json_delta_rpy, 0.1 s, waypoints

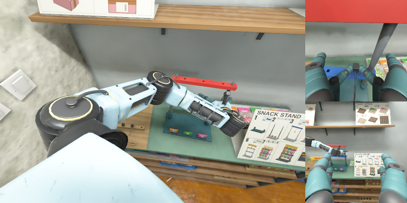R 331 -380 473, 74 67 -5, 67 -74 0, 112, tips 19 -66 131, 19 66 131, -19 66 131, -19 -66 131. L 628 158 253, 71 57 -41, 62 -79 0, 112, tips 18 75 127, 19 -75 127, -19 -14 133, -19 13 132. Base. Head 48 50. Camera 104 55 749, 43 48 -77, 74 -67 0

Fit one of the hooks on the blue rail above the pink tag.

{"right": {"position": {"x": -0.5, "y": 0.5, "z": 0.4}, "rotation": {"roll": -0.1, "pitch": 0.0, "yaw": 0.0}, "thumb": {"thumb_x": 0.0, "thumb_y": 0.7, "thumb_z": -0.1}, "index": {"index_x": 0.0, "index_y": 0.3, "index_z": -0.6}, "ring": {"ring_x": 0.0, "ring_y": 0.1, "ring_z": 0.0}}, "left": {"position": {"x": 0.4, "y": 0.5, "z": -3.6}, "thumb": {"thumb_x": 0.0, "thumb_y": 0.2, "thumb_z": -0.1}, "index": {"index_x": 0.0, "index_y": 0.3, "index_z": -0.3}, "middle": {"middle_x": 0.0, "middle_y": 13.1, "middle_z": -5.0}, "ring": {"ring_x": 0.0, "ring_y": -14.3, "ring_z": -5.8}}, "base": {"forward": -0.2, "left": 0.1, "turn_left": -0.1}, "head": {"pan": -0.3, "tilt": -0.1}}
